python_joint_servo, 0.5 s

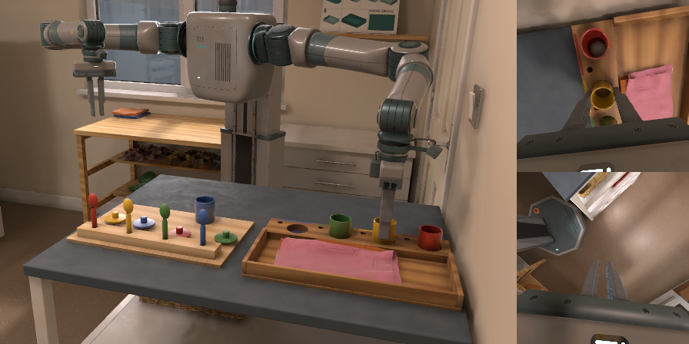R joints 89 59 -83 139 94 -94 19, 416 -263 189, 1 0 -100, 87 -49 0, 16. L joints 67 86 -82 77 92 -75 100, 447 749 55, 0 -1 -100, 94 33 -1, 49. Torso joints 767. Base. Camera 1456 1061 505, -80 -52 -30, -55 83 3
right.servo_j([1.550, 1.028, -1.451, 2.418, 1.633, -1.643, 0.327])
right.gripper.move(0.016)
left.servo_j([1.165, 1.500, -1.426, 1.345, 1.606, -1.314, 1.748])
left.gripper.move(0.049)
torso.move(0.767)
base.move(0.000, 0.000, 0.000)

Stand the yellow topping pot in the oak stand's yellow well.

left.servo_j([1.155, 1.500, -1.430, 1.346, 1.608, -1.295, 1.749])
left.gripper.move(0.045)
